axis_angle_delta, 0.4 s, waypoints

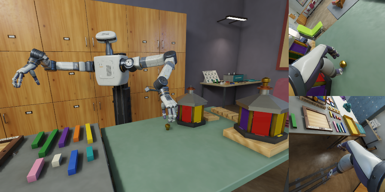R 601 -270 283, 0 0 -100, 100 0 0, 96, tips 15 -12 123, 21 106 124, 4 106 125, -13 107 122, -28 104 102. L 424 613 69, 0 0 -100, -72 -70 0, 44, tips 15 -18 124, 23 -76 125, 6 -77 125, -10 -40 66, -21 -39 60. Base. Camera 1164 759 368, -91 -35 -21, -35 94 -4

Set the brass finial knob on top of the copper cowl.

right position: 0.0 0.0 0.0
left position: 0.0 0.0 -1.2; rotation: 0.56 -0.80 0.24 0.1; gripper: 4.5; thumb: 0.0 0.0 0.0; index: 0.0 0.0 0.0; middle: 0.0 0.0 0.0; ring: 0.0 0.0 0.0; little: 0.0 0.0 -0.1
base: 0.0 0.0 0.0
